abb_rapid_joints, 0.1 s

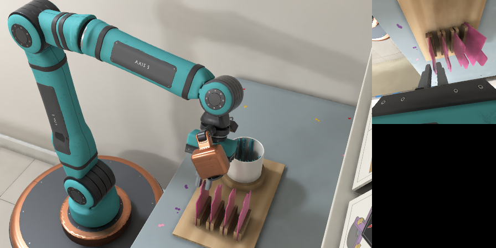R joints -19 -12 109 -25 81 88, 549 70 1003, 17 -38 -91, 91 42 0, 14. Camera 1081 -457 1869, -56 49 -67, 66 75 0
MoveAbsJ [-19.0,-11.7,108.9,-24.9,81.1,87.8], vmax, fine, tool0;
g_MoveTo 13.8;

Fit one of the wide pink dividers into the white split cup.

MoveAbsJ [-19.0,-11.8,109.7,-24.7,80.1,88.2], vmax, fine, tool0;
g_MoveTo 13.7;
